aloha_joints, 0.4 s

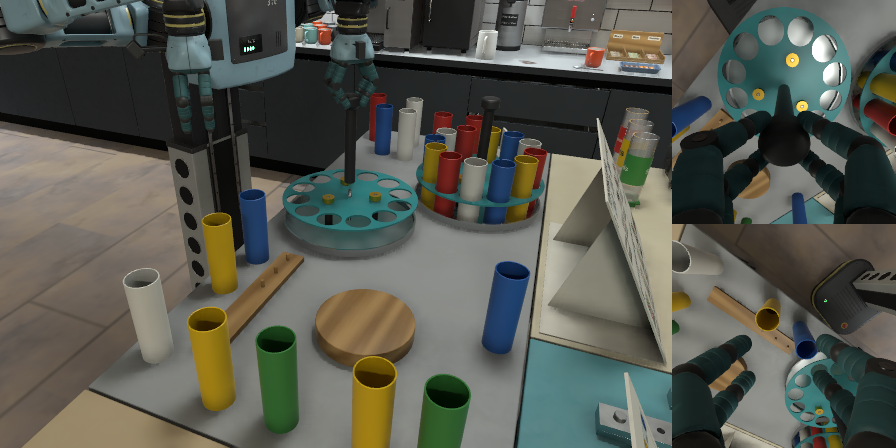R joints 70 101 -49 131 -73 103 75, 309 -370 330, 0 0 -100, -75 66 0, 54, tips 18 -35 131, 19 35 131, -19 35 131, -19 -35 131. L joints 112 12 -99 98 -70 83 141, 394 -32 297, 0 0 -100, 53 85 0, 20, tips 19 18 130, 19 -18 130, -19 -18 130, -19 18 130. Torso joints 758. Base. Camera 969 -907 593, -50 71 -50, 82 58 0
[1.949, 0.210, -1.728, 1.702, -1.215, 1.456, 2.453, 0.18, 0.019, 0.018, 0.130, 0.019, -0.018, 0.130, -0.019, -0.018, 0.130, -0.019, 0.018, 0.130, 1.218, 1.766, -0.857, 2.292, -1.271, 1.796, 1.302, 0.48, 0.018, -0.035, 0.131, 0.019, 0.035, 0.131, -0.019, 0.035, 0.131, -0.019, -0.035, 0.131, 0.758, 0.000, 0.000, 0.000]

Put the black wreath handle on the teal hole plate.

[1.927, 0.210, -1.750, 1.719, -1.240, 1.427, 2.463, 0.05, 0.018, 0.005, 0.125, 0.020, 0.004, 0.120, -0.018, 0.005, 0.120, -0.018, -0.004, 0.120, 1.219, 1.767, -0.857, 2.294, -1.271, 1.795, 1.303, 0.48, 0.018, -0.035, 0.131, 0.019, 0.035, 0.131, -0.019, 0.035, 0.131, -0.019, -0.034, 0.131, 0.758, 0.000, 0.000, 0.000]
